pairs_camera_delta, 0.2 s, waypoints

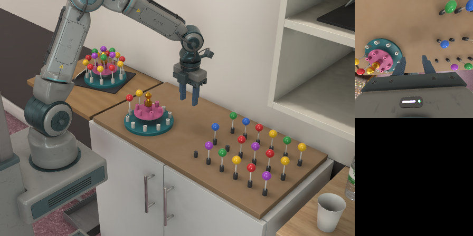R 39 -65 1627, -2 84 55, 73 38 -56, 44. Base. Camera 976, 1 -85 -53

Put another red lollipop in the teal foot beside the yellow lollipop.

position x=+44 y=+24 z=-26 rotation rx=-0.3 ry=+0.3 rz=-0.5
